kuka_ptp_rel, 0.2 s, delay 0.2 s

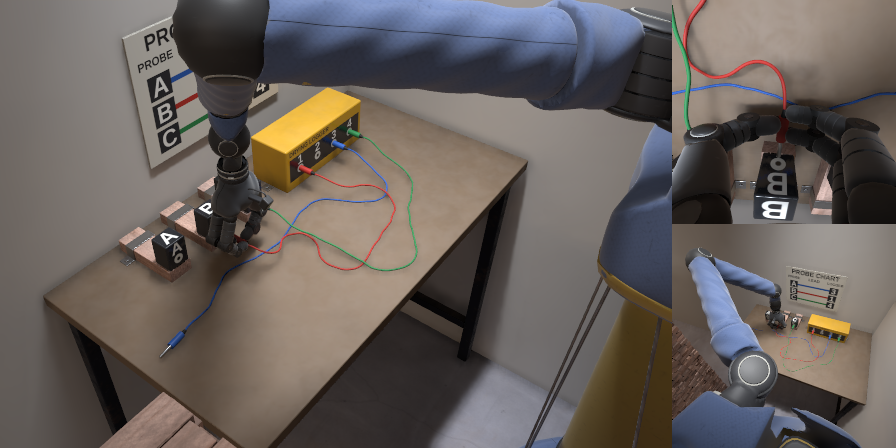R joints 106 31 119 107 51 3 127, 331 -826 44, 0 1 -100, 99 13 0, 4, tips 0 -15 158, 15 11 160, -15 12 160. Torso joints 779. Base. Camera 962 -31 979, -57 -49 -66, -66 75 1

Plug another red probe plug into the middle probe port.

PTP_REL {A1 -0.02, A2 0.33, A3 -0.11, A4 -0.54, A5 0.08, A6 0.29, A7 0.08}
GRIP(0.0)
